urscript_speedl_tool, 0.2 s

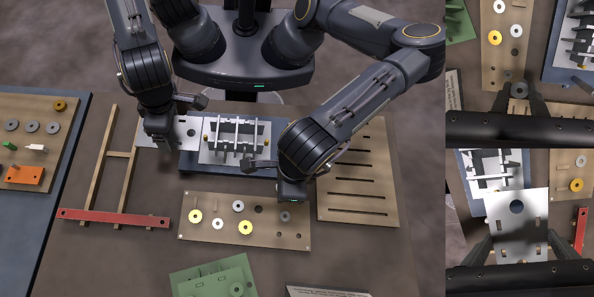R -135 630 327, 0 100 0, -9 0 -100, 90. L 123 652 193, 0 100 0, 7 0 100, 29. Base. Camera 801, -1 91 40, 100 2 0

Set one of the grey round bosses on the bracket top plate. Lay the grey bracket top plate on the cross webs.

speedl(in_tool([0.220, -0.078, -0.043, 0.00, 0.00, 0.00]), a=5) # right
rq_move(70) # right
speedl(in_tool([-0.005, 0.002, -0.015, 0.00, 0.00, 0.08]), a=5) # left
rq_move(255) # left
set_base([0.000, 0.000, 0.00])
